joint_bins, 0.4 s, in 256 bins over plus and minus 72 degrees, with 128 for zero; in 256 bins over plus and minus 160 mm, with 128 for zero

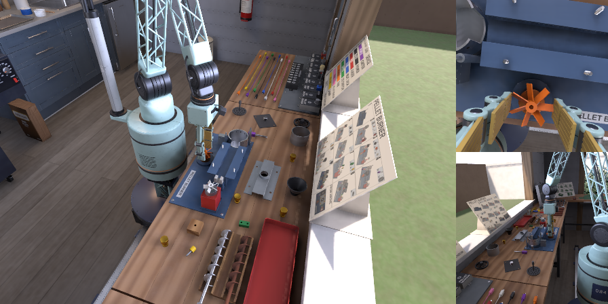R joints 124 13 141 0 26 -34, -214 -361 71, 0 0 -100, -100 0 0, 68. Torso joints 22. Base. Camera -1009 -691 823, 72 20 -66, 30 -95 3

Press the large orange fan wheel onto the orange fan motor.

128 129 129 128 126 128 85 128 128 128 128
